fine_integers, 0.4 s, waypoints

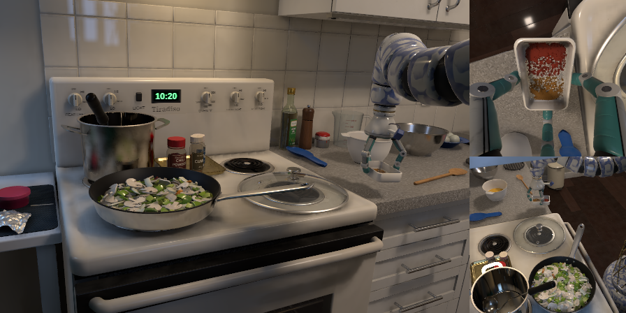R 350 -788 74, 0 0 -100, 100 -2 0, 77, tips 0 -53 147, 40 23 146, -35 20 146. Camera 384 403 402, 31 -91 -28, -94 -33 5
34984,-78830,7435,-22433,-21993,16,7699,0,-5298,14666,3984,2272,14610,-3531,2012,14569

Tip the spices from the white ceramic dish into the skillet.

40320,-75160,11118,-22518,-21916,10,6245,0,-3911,14555,2290,1081,14210,-2131,1112,14169
